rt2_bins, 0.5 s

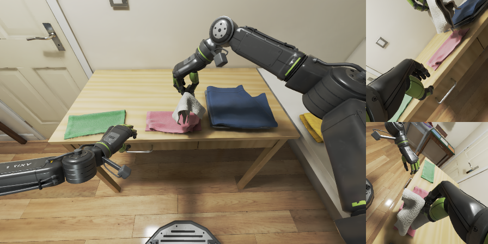R 538 -3 1003, 0 1 -100, 2 100 1, 4, tips 15 28 124, 21 48 125, 3 48 125, -13 47 122, -28 49 109. L 429 205 854, 41 0 -91, -86 32 -39, 27, tips 15 -28 123, 21 -68 125, 4 -70 125, -13 -72 122, -27 -74 109. Base. Head 0 49. Camera 101 1 1346, 66 0 -75, 0 -100 0

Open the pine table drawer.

0 128 128 128 128 128 128 255 128 128 128 128 128 128 128 128 128 128 128 128 128 128 128 114 126 89 112 73 151 165 128 128 128 128 128 128 128 128 127 128 128 128 128 128 128 128 128 128 128 128
